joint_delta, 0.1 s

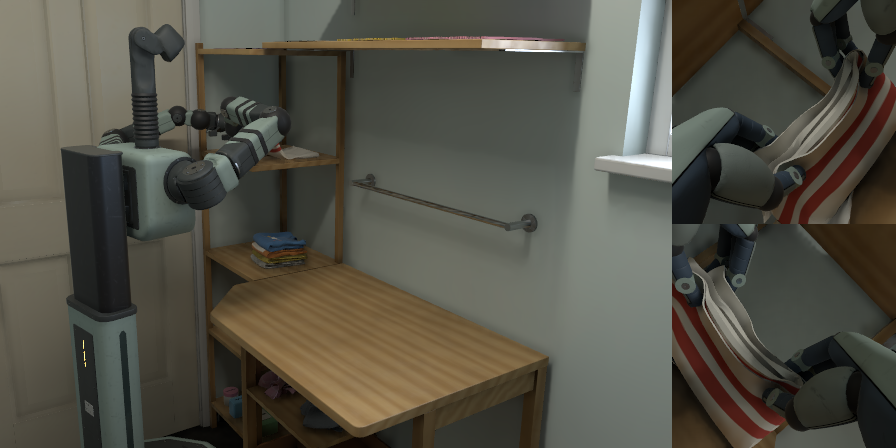R joints 117 1 93 89 76 53 -19, 583 96 448, 69 8 -72, 70 15 70, 0, tips 15 38 102, 18 51 106, 4 47 104, -11 43 103. L joints 97 66 106 105 32 2 -82, 601 203 447, 58 -37 -72, -59 42 -69, 0, tips 14 -37 101, 17 -51 105, 3 -49 105, -11 -45 102. Torso joints 737. Base. Camera -862 -1540 726, 71 66 -25, 68 -73 1

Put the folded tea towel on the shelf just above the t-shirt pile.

R511494483510507493530500t500514493i498484494m500496498r500501500 L494510499512493502499499t501488494i500512495m500505498r500500500 B500500500
